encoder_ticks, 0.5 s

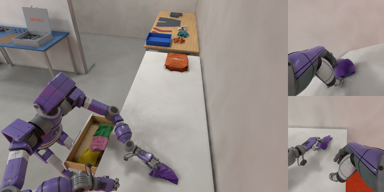R joints 116 57 -88 100 -92 44 -130, 580 -134 953, -11 55 -83, 99 9 -8, 38, tips 15 20 124, 21 73 125, 4 74 125, -13 74 122. L joints 90 23 -78 64 -24 -34 96, 765 85 832, 66 -7 -75, -75 8 -66, 41, tips 16 -19 125, 21 -74 125, 4 -75 125, -12 -75 122. Torso joints 374. Base. Camera 894 -457 1956, -28 70 -66, 92 38 2
3368,2699,1047,3191,1004,2546,574,38,15,20,124,21,73,125,4,74,125,-13,74,122,3067,2305,1158,2777,1780,1656,3139,41,16,-19,125,21,-74,125,4,-75,125,-12,-75,122,374,0,0,2048

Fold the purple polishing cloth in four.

3368,2698,1047,3190,1005,2546,574,38,15,20,124,21,73,125,4,74,125,-13,74,122,3071,2287,1165,2728,1768,1688,3148,42,14,-18,125,21,-74,125,4,-74,125,-12,-75,122,374,0,0,2048
